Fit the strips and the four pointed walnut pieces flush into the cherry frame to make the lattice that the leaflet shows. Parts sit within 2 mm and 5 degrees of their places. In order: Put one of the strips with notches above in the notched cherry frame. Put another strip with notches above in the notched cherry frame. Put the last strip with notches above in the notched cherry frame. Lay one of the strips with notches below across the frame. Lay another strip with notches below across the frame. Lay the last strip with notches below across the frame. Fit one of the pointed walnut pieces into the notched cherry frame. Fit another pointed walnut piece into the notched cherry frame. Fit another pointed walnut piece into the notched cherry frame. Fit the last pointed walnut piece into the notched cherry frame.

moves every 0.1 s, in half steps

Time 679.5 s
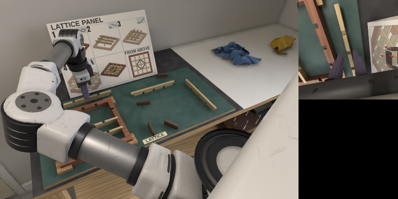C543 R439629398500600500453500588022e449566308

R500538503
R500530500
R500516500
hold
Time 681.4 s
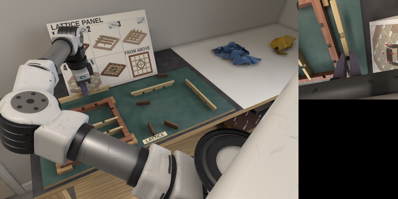C543 R440625395500600501453499588008e449564305

R516500423500502500500
R520510416
R519518420
R515518438
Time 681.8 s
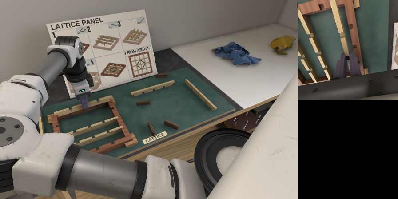C543 R444627378499600501454499589008e448562287

R511512458
R505506480
R501502493
hold
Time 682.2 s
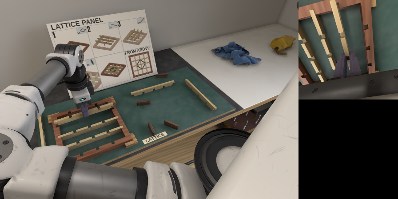C543 R445629372500600501454499589008e448561282

hold
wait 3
R499504501500502500500
R499506501500504500500
R500510500
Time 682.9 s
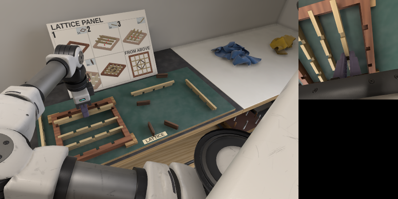C543 R445629373500600500455500589008e448562282

R500512500
R500514500
R500512500
R500508500
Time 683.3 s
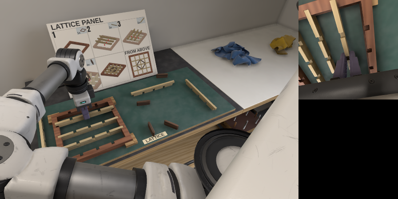C543 R445632372500600500455500589008e447563282

hold
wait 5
R501502499
R501504499500498500500
R500508497
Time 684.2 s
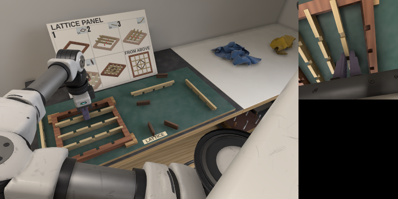C543 R445633372500600500455499589008e447563282

R500510500
R500512500
R500512500
R500508500
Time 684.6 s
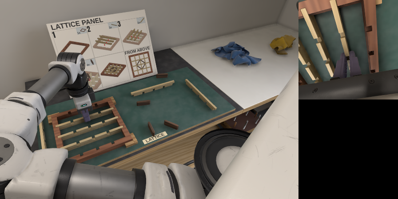C543 R445635372500600500454500589008e447564282

hold
hold
R500502500499500501510
R500502500499500501508
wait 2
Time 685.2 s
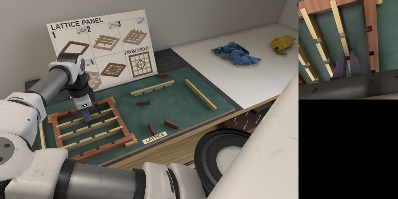C543 R445635372500600500454500589017e447564282

R500502500500500500500
hold
R500488500
R500468500
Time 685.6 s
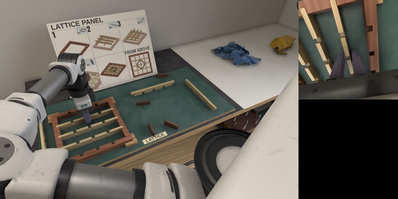C543 R445635372500600500454500589018e447564282

R507458504500500500504
R521460516
R540466533
R558470550
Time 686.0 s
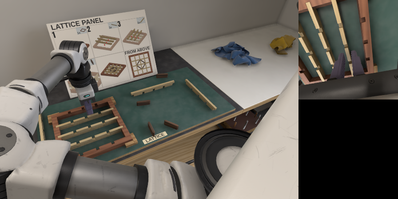C543 R450626376500600500454500589016e448560285

R574478559500502500500e499508564
R581488566e496526572
R584498568e504518579
R585504570e513506584
